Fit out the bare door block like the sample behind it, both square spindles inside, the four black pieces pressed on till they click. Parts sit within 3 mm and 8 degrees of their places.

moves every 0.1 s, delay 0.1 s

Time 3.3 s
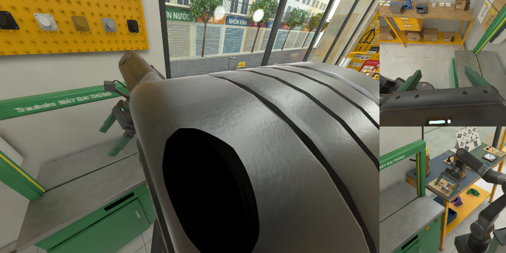C534 R435564325436565459438489578110e507512263 E495535

hold
R500501500501498500500
R499502498502496500500
R497503496504491501500
R496505493507485502500
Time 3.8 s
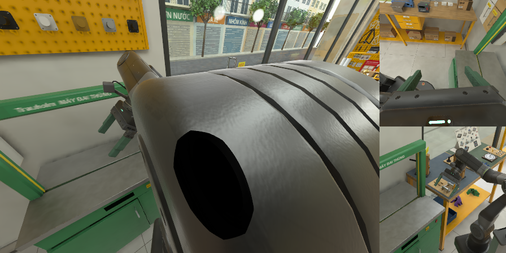C534 R434565324439566457433486573110e507512264 E495535

R494508491510479503500
R493510488512473503500
R493512487513470504500
R493512486513468505500
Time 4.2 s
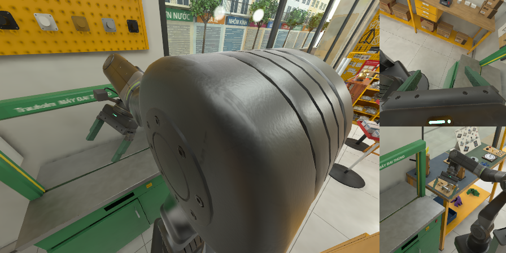C534 R431569319454572448412472539110e507511271 E495535

R493513486513467505500
R492513486512467506460
R493513486511468506460
R493513486511468506460
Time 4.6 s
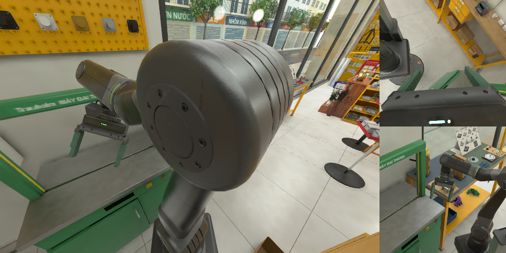C534 R428575313475579444409461487109e505510278 E495535

R493514486511467506460
R494514487510467506460
R494513488510467507473
R494513488509467507500
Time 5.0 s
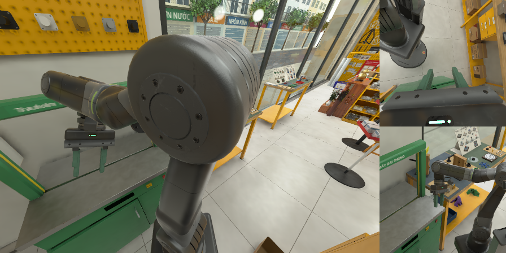C534 R425581307494586450432460439042e502509282 E495535

R493514488509466506500
R493514489509466506500
R493513489509467507500
R493513490508467507500
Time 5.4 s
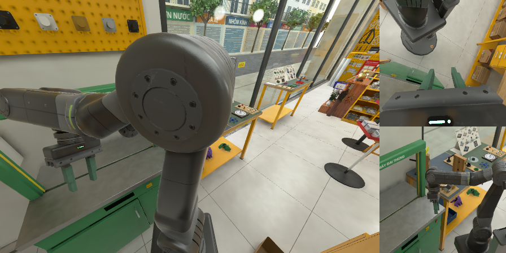C534 R422587302508593463476466409042e498509285 E495535

R493512490508466506500
R492512491508466506500
R492511491508466506500
R491511492508466506500
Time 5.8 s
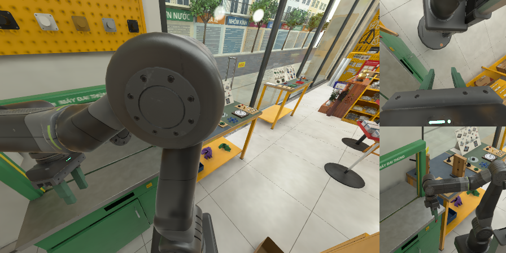C534 R418592298515597481528478407042e495509286 E495535

R490511493508466506500
R489510493508466506500
R489509493509466505500
R489509493509466505500
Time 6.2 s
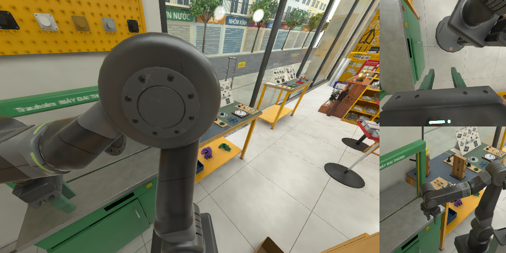C534 R413597294512599501573492432042e493509286 E495535

R489508493508466505500
R488507493508466505500
R487507493509466505500
R487507493509466504500
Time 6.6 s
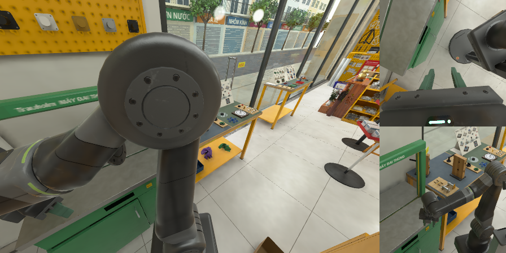C534 R407600291500598517597504477042e493509286 E495535

R487506493510466504500
R487505492510466504500
R487505491510465504500
R488505491510466504500
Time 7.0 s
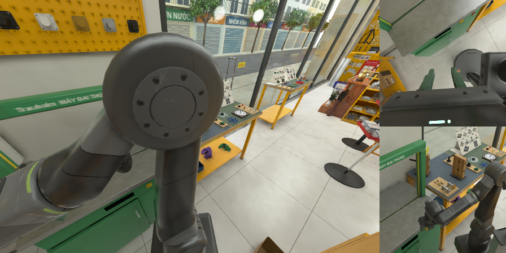C534 R401603287482594528595509531042e493509286 E495535

R489505491510467503500
R490505491510467503500
R493505492509471503500
R495504493507476502500
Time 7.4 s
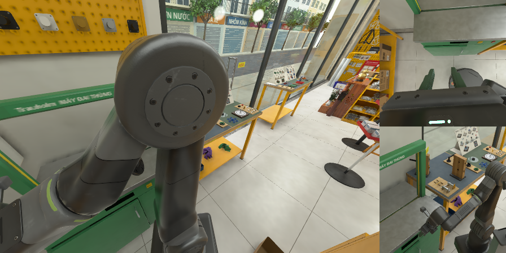C534 R396605283465589529569504572042e495509286 E495535

R497503495505483501500
R498502497503489501500
R500502499502494501500
hold
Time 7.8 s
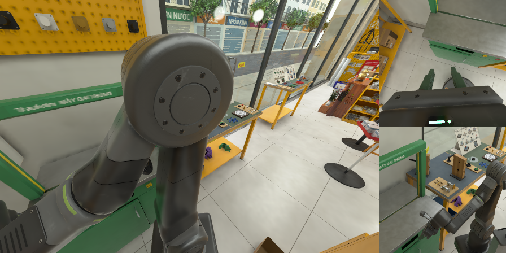C534 R395607281458587527554500584042e495509287 E495535

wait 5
R501499501
R501499502
hold
hold
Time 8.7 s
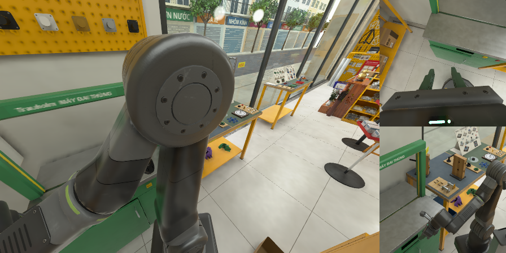C534 R395607282458587527554500584042e495509287 E495535

hold
B504498498
B515493494
B529487489
B541481484
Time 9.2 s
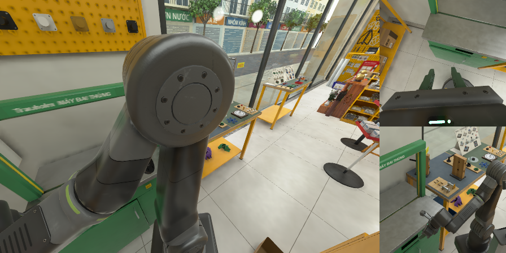C533 R395607282458587527554499584042e497509290 E495535

B548478481
B550476480
B548477480
B542480483
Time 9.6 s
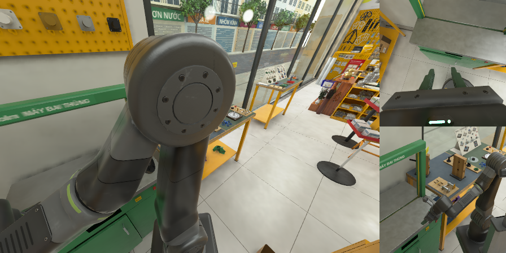C534 R395607282458587527554500584042e497509289 E495535

B532485487
B518492492
B508496496
B511494495
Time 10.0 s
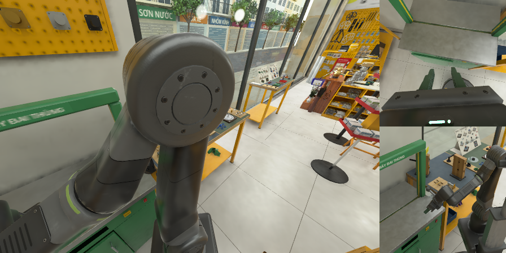C534 R395607281458587527554500584042e495509286 E495535

B524487490
B537479485
B546474482
B549472480
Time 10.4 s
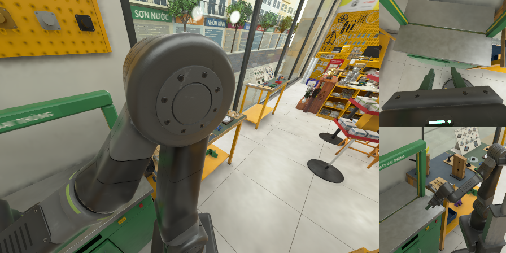C534 R396607282458587527554500584042e498509290 E495535

B547472480
B541476483
B532482487
B519489492
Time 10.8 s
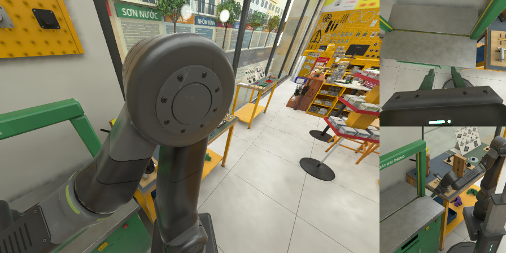C534 R395606281458587527554500584042e496509287 E495535

B508495496
B509493495
B520485490
B533475485
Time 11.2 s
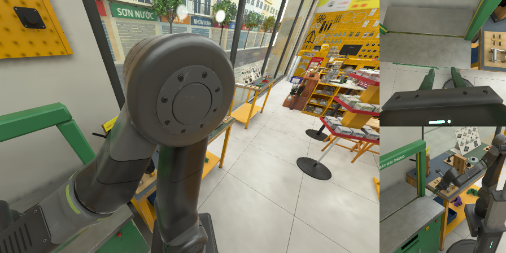C533 R395607282458587527554499584042e497509290 E495535

B541469482
B545466480
B544467479
B538471481
